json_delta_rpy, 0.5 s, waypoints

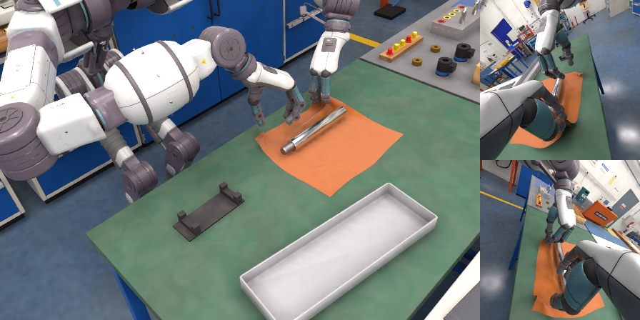R 679 26 75, 3 -1 -100, 58 81 1, 47, tips 21 24 153, 30 91 155, 6 91 155. L 697 204 50, 0 1 -100, -41 91 0, 0, tips 23 -55 150, 34 -71 155, 5 -65 152. Camera 1264 -672 744, -54 52 -66, 74 67 -7

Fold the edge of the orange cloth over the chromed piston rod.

{"right": {"position": {"x": -8.4, "y": 0.3, "z": -2.0}, "rotation": {"roll": 0.4, "pitch": 0.4, "yaw": -0.2}, "grip": 0.42, "thumb": {"thumb_x": 0.0, "thumb_y": -1.5, "thumb_z": 0.0}, "index": {"index_x": -0.1, "index_y": 1.1, "index_z": -0.1}, "middle": {"middle_x": -0.2, "middle_y": 2.1, "middle_z": -0.3}}, "left": {"position": {"x": -11.3, "y": 0.5, "z": -20.0}, "rotation": {"roll": 0.0, "pitch": 0.1, "yaw": 0.0}, "thumb": {"thumb_x": 2.2, "thumb_y": -23.5, "thumb_z": -11.1}, "index": {"index_x": -4.5, "index_y": 22.3, "index_z": -10.0}, "middle": {"middle_x": 0.6, "middle_y": 4.9, "middle_z": -2.6}}}
